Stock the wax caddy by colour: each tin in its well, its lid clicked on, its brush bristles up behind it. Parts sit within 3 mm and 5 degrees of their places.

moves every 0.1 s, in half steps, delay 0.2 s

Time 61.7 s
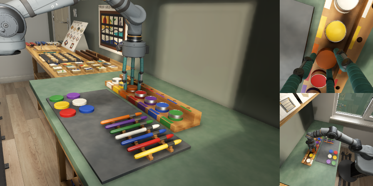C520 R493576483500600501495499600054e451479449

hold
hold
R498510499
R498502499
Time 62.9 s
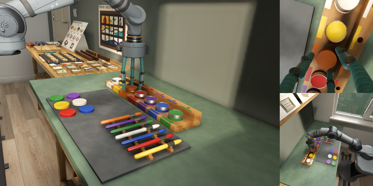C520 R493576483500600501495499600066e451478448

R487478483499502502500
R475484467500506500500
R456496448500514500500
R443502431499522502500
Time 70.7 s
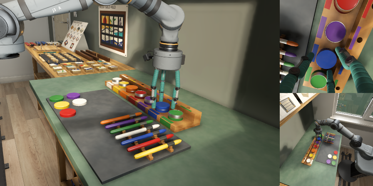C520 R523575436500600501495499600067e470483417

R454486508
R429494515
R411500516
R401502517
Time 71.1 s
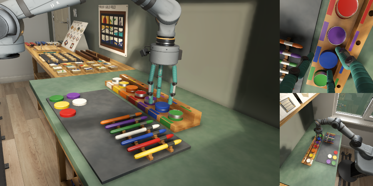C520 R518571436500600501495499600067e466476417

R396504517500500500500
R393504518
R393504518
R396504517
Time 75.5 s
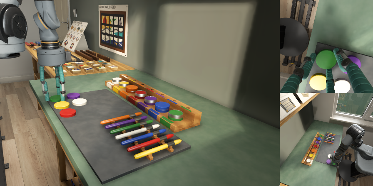C520 R416583458502600503495497600054e411452439

R525456493e514480443
R547448485e525476431
R573460477e537484438
R591478473
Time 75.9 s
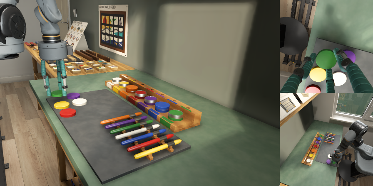C520 R418577457503600503495497600054e412449431

R599492471
R602498470
R603502468
R601502467
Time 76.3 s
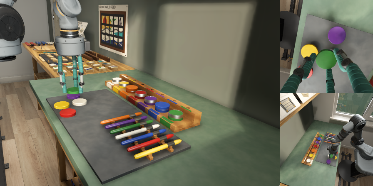C520 R439571450502600503495497600054e422447420

R600502469
R602500470
R602500470
R602500470
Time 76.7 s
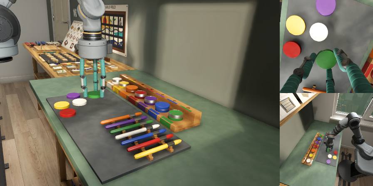C520 R461571443502600503495498600054e433451415

R600502469
R600502469
R602500470
R602500470
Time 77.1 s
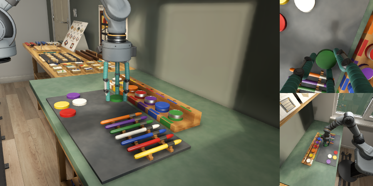C520 R483571436502600502495498600054e445456411

R600502469
R600502469
R601502472
R601502472
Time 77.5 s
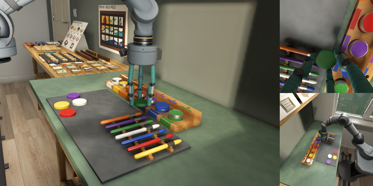C520 R504571429502600502495498600054e457464407

R598500473
R589500477
R565500482
R541500489
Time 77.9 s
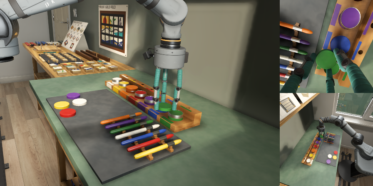C520 R525571422501600502495498600054e469477405

R520498497
hold
R503500502
hold
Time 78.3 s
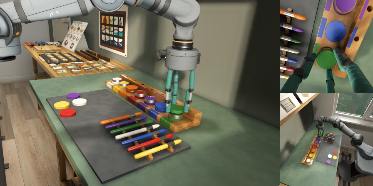C520 R533571419503600502495498600054e474488405

R500500500
hold
hold
R500506500
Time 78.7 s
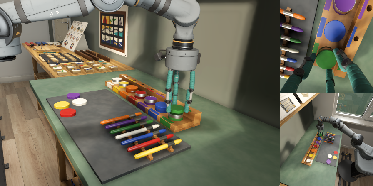C520 R533571420503600502495498600054e474488405

R500512500
R500516500
R500516500
R500518500
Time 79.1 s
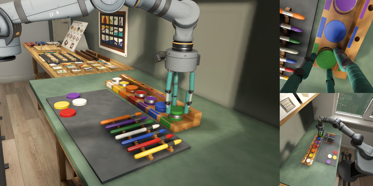C520 R533573420503600502495498600054e475488405

R500518500
R500516500
R500520500
hold
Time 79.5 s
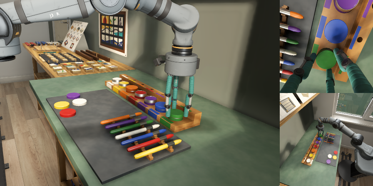C520 R533576419503600502495498600054e475489405

hold
R500510500
R500502500
R500500500
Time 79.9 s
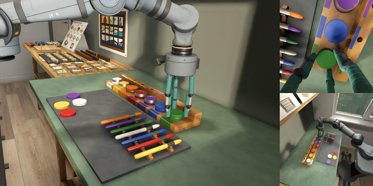C520 R533576419503600502495498600054e475490405

R500500500500500500511
hold
hold
hold
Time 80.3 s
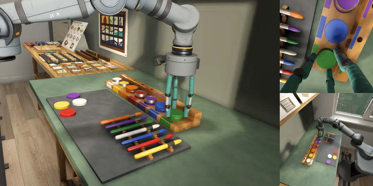C520 R533576419503600502495498600056e475490405

R500496500
R499484502
R495472502
R469470506
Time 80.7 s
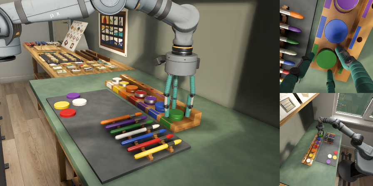C520 R533575419503600502495498600066e475489405

R441476511
R413486515e449416492
R396498517e442422493
R387504517e442434497
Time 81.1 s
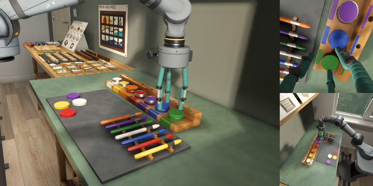C520 R525570422504600502495498600066e470479404

R388506520500500504500
R385508520
R386508519
R388506520498500503500
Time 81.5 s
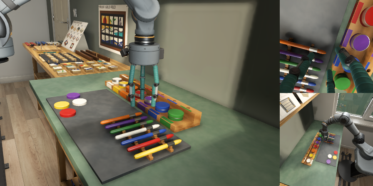C520 R504570426504600502495498600066e457463404

R391506519497500505500
R390508520
R390508520
R388506520
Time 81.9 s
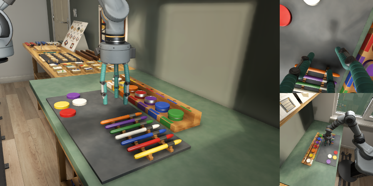C520 R477572431503600502495499600066e445455407

R388506520
R390508520500500504500
R390508520
R395506519498500503500e449492522
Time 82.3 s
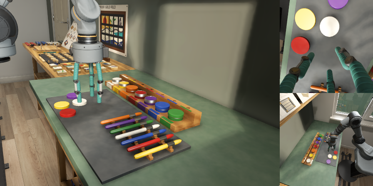C520 R452573436502600502495499600066e433449411

R403504517e450502511
R427504512e463506504
R454504508e478504499
R478502506e491504492
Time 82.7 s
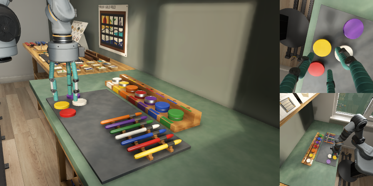C520 R431575441501600501495499600066e421448416

Re499502497
hold
hold
R502506501
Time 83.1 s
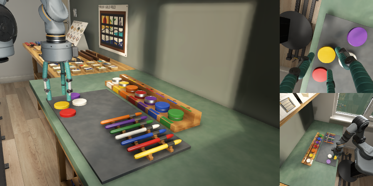C520 R426575441501600501495499600066e418448416

R502514501501498503500
R501524503e508520507
R502528501500500500500
R499526497
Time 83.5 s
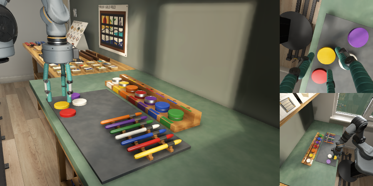C520 R427577442499600501495499600066e419449417

R500520500
R500512500
R500506500
hold
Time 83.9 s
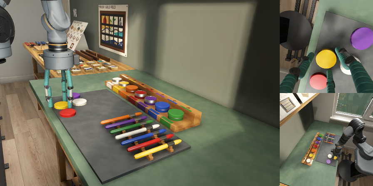C520 R427582442499600501495499600066e420454420

hold
hold
R500500500500500500460
R500500500500500500460
R499500502500500500460
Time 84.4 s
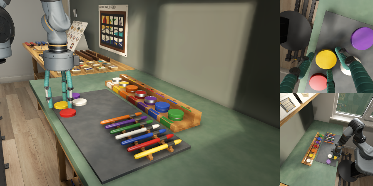C520 R427583442499600501495499600066e420454421

R499500502500500500460
R500500500500500500490
R500500500500500500490
R500500500500500500490
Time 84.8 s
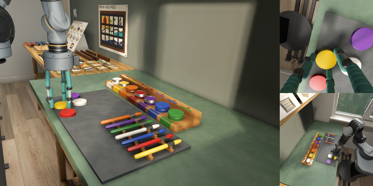C520 R427583442499600501495499600055e420454421

hold
R500492500
R500478500
R510468510
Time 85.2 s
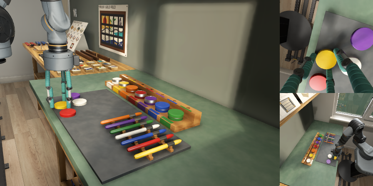C520 R427583442499600501495499600054e420454421

R529466530
R549474551
R565486569
R571494577
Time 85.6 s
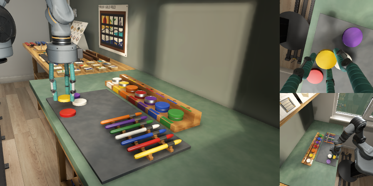C520 R431576446499600501495499600054e421451418

R575496579
R575496579
R575494579
R575494579
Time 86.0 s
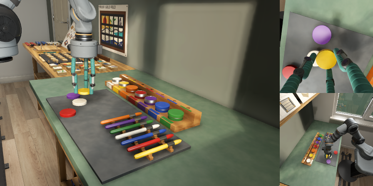C520 R447574462498600500495500600054e428456426

R575496579
R575496579502500497500
R574496581
R573496578
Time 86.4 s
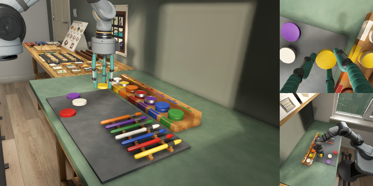C520 R463573479498600500495500600054e437464437

R571496574
R559496563
R540498543
R521498523
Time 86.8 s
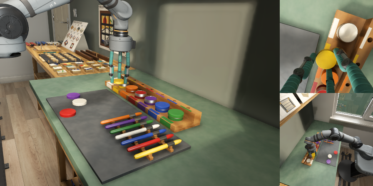C520 R479572495499600500495500600054e444477450

R508500509
hold
hold
hold
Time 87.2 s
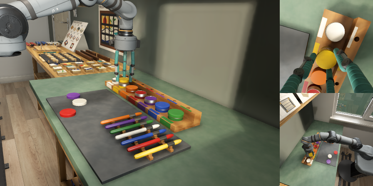C520 R483571499500600501495499600054e446484455

R500506500
R500512500
R502516501
R500518500
R500518500
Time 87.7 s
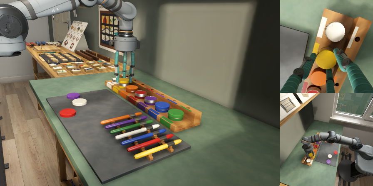C520 R483573499500600501495499600054e446485455

R500518500
R500516500
R500522500
hold
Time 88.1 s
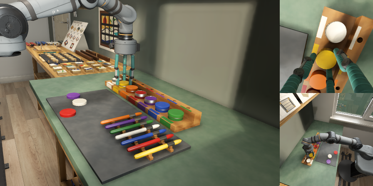C520 R483576499500600501495499600054e447486456

hold
R501510498
R501502498
R501500498
